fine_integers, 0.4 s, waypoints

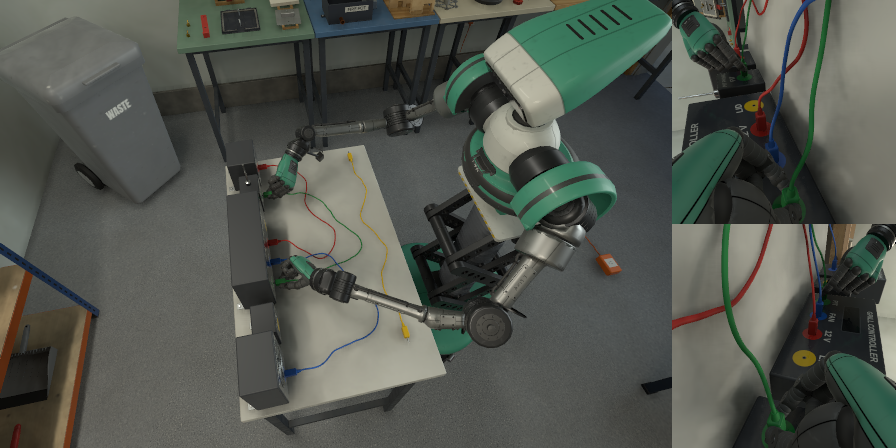R 672 -214 866, 79 1 -61, -3 100 -1, 1, tips 17 37 124, 16 60 125, 6 45 63, -10 43 56, -22 41 51. L 673 110 866, 80 -1 -59, 3 100 1, 0, tips 16 -37 124, 17 -60 125, 6 -45 64, -10 -43 57, -22 -41 52. Base. Camera 620 569 1801, -12 -55 -83, -98 21 0
67241,-21439,86646,-347,22232,28,66,1679,3682,12370,1629,5993,12521,635,4503,6312,-1045,4288,5625,-2190,4141,5095,67259,11048,86574,353,22063,7,43,1553,-3685,12367,1653,-6002,12500,635,-4453,6376,-1033,-4285,5656,-2211,-4129,5154,0,0,0

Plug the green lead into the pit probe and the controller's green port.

68802,-21647,86590,-292,22209,-25,0,2027,6868,10789,2193,2673,10816,631,4509,6334,-1069,4317,5620,-2151,4142,5086,68823,11244,86556,257,22066,45,26,1895,-6883,10800,2175,-2801,10804,633,-4522,6268,-1062,-4236,5702,-2152,-4122,5208,-29,-2,1
